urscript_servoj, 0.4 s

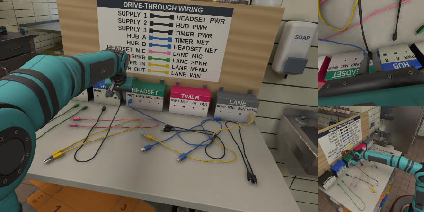R joints 14 8 90 3 52 -6, 828 -186 92, 49 -8 -87, 16 99 0, 12. Base. Camera -28 -227 490, 88 -14 -46, -12 -99 6
servoj([0.2507, 0.1370, 1.5784, 0.0575, 0.9025, -0.1122])
rq_move(228)
set_base([0.000, 0.000, 0.0000])

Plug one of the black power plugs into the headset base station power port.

servoj([0.3248, 0.1860, 1.5671, 0.0330, 0.8600, -0.0715])
rq_move(255)
set_base([0.000, 0.000, 0.0001])
